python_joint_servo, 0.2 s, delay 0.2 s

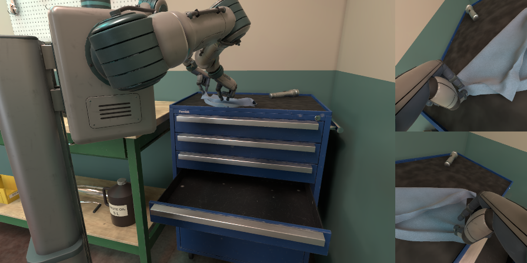R joints 108 -18 67 63 -82 -72 140, 565 269 430, 9 41 -91, 93 -36 -7, 0, tips 14 37 121, 16 63 122, 6 35 82, -8 31 75, -17 31 67. L joints 133 20 -35 74 69 -46 -62, 597 520 429, -2 -1 -100, -100 -1 2, 0, tips 16 -45 120, 17 -59 122, 7 -33 70, -8 -29 64, -17 -31 57. Torso joints 833. Camera -15 -597 606, 43 85 -30, 89 -46 -2
right.servo_j([1.880, -0.320, 1.173, 1.091, -1.432, -1.249, 2.436])
right.gripper.move(0.000)
right.move_thumb(0.014, 0.037, 0.121)
right.move_index(0.016, 0.063, 0.122)
right.move_middle(0.006, 0.035, 0.082)
right.move_ring(-0.008, 0.031, 0.075)
right.move_little(-0.017, 0.031, 0.067)
left.servo_j([2.320, 0.357, -0.606, 1.284, 1.204, -0.806, -1.078])
left.gripper.move(0.000)
left.move_thumb(0.016, -0.045, 0.120)
left.move_index(0.017, -0.059, 0.122)
left.move_middle(0.007, -0.033, 0.070)
left.move_ring(-0.008, -0.029, 0.064)
left.move_little(-0.017, -0.031, 0.057)
torso.move(0.833)

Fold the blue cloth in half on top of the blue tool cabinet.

right.servo_j([1.856, -0.343, 1.198, 1.020, -1.396, -1.247, 2.082])
right.gripper.move(0.007)
right.move_thumb(0.014, 0.029, 0.122)
right.move_index(0.015, 0.065, 0.123)
right.move_middle(0.006, 0.037, 0.087)
right.move_ring(-0.009, 0.032, 0.078)
right.move_little(-0.018, 0.033, 0.070)
left.move_thumb(0.019, -0.069, 0.106)
left.move_index(0.022, -0.030, 0.108)
left.move_middle(0.007, -0.032, 0.070)
left.move_ring(-0.009, -0.029, 0.063)
left.move_little(-0.016, -0.031, 0.058)
